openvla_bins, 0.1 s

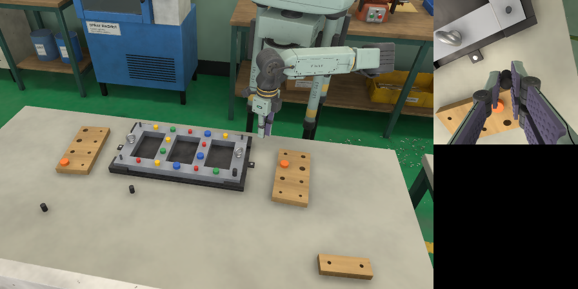R 153 -44 1112, 1 76 65, 57 -54 62, 12. Base. Camera 806, 1 -76 -66

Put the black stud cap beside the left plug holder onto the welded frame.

114 123 137 128 128 128 0 128 128 128
